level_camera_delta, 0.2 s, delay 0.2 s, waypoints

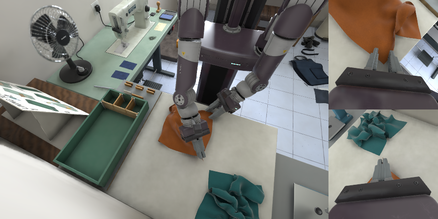R 113 600 188, 27 68 -68, -93 0 -37, 2. L 187 638 387, -64 75 -16, -24 0 97, 30. Base. Camera 657, -3 84 54, 100 4 0

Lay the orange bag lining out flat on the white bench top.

R499500499500500500502 L500504500501501499500 B500500500
